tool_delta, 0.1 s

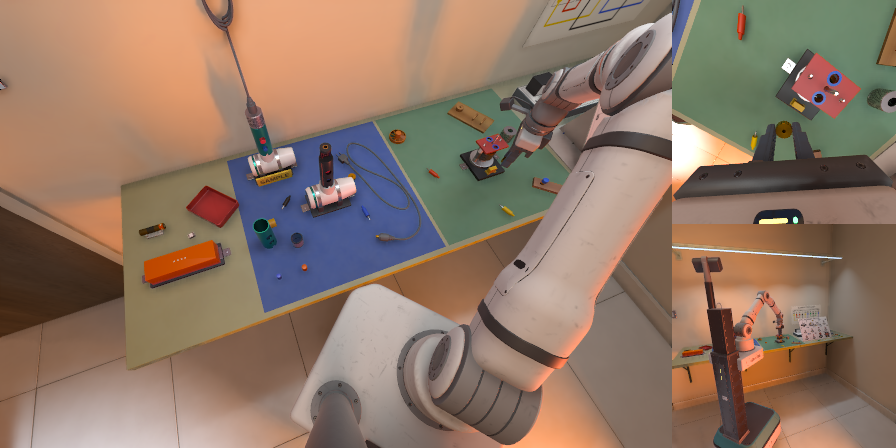R 483 628 525, -2 100 0, 50 1 87, 23. Base. Head 28 63. Camera 739, 0 89 45, 100 0 0

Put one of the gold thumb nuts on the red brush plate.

R504521478500500469477 B500500500
